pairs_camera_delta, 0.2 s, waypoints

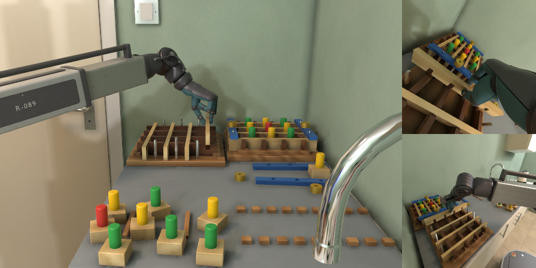R 21 -43 1218, 10 95 28, 99 -10 -5, 0, tips 16 36 122, 17 58 122, 7 32 70, -8 29 64, -17 31 56. Base. Camera 1338, 1 -96 -29

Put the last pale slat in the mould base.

position x=+0 y=+3 z=-1 rotation rx=+0.0 ry=-0.2 rz=+0.7 thumb thumb_x=+3 thumb_y=+16 thumb_z=-7 index index_x=+2 index_y=-13 index_z=-4 middle middle_x=+0 middle_y=+0 middle_z=+0 ring ring_x=+0 ring_y=+0 ring_z=-1 little little_x=+0 little_y=+0 little_z=+1 | base forward=+0 left=+0 turn_left=+0.0
